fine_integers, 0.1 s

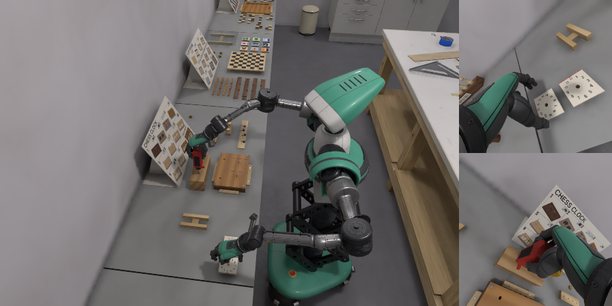R 630 41 1064, 1 -2 -100, 100 1 1, 36, tips 16 20 124, 20 71 125, 5 72 125, -12 70 122, -28 68 109. L 425 476 943, 0 0 -100, -100 0 0, 84, tips 15 3 125, 24 -96 125, 6 -96 125, -10 -40 66, -21 -39 60. Base. Camera 334 1166 2155, 9 -73 -68, -99 -13 1
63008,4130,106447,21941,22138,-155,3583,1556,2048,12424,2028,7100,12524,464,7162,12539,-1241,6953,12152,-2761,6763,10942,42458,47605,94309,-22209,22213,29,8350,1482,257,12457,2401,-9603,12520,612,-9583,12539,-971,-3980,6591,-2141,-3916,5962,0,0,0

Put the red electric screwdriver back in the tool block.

62901,4103,105606,21958,22153,-111,2063,1844,5777,11100,1983,4910,11833,490,6056,12198,-1192,6451,12034,-2754,6800,10940,42387,47609,94365,-22205,22206,19,8331,1490,247,12460,2400,-9622,12517,609,-9544,12532,-978,-4046,6538,-2128,-3924,5960,7,-12,-2
